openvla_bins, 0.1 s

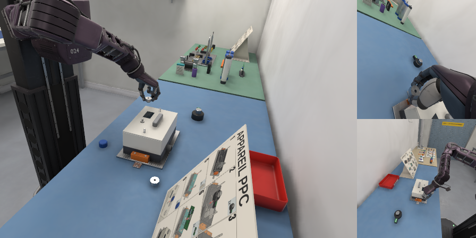R -119 -83 871, -11 86 51, 93 -9 35, 18, tips 12 23 104, 20 53 105, 5 55 105, -9 36 47, -18 35 43. Base. Camera 1358, 11 -86 -50

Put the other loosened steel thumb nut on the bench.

122 132 137 128 124 126 10 128 128 128 128 128 128 128 128 128 128 128 128 128 128 128 128 128 128
